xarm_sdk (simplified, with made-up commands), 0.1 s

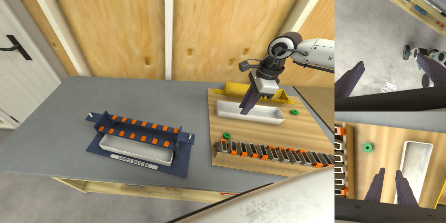R 417 -446 122, 1 1 -100, 88 -48 0, 26. L 180 450 235, 0 0 -100, 29 -96 0, 128. Base. Head -17 48. Camera 145 -23 539, 63 -20 -75, -30 -96 0
right.set_servo_cartesian([417.0, -445.9, 121.7, 179.9, -0.6, 61.4])
right.set_gripper_position(175)
left.set_servo_cartesian([180.0, 449.5, 235.2, 180.0, 0.1, 16.9])
left.set_gripper_position(850)
base.move(0.0, 0.0, 0.0)
head.move(-17.2, 48.5)

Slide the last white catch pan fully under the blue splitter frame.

right.set_servo_cartesian([420.0, -497.0, 111.7, 179.8, -0.1, 61.9])
left.set_servo_cartesian([180.0, 449.8, 234.9, 180.0, 0.2, 16.9])
head.move(-17.1, 48.5)
